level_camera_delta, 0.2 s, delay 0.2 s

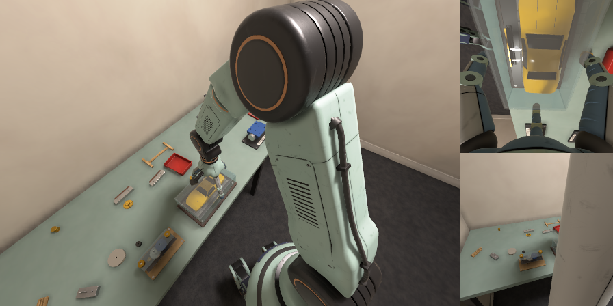R -67 622 338, 1 100 -1, -43 1 90, 142, tips 0 -81 146, 68 44 146, -68 39 149. Base. Camera 697, 0 80 61, 100 0 0

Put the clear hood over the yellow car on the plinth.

R500502500500500500487t500513504i488487505m501498500 B500500500
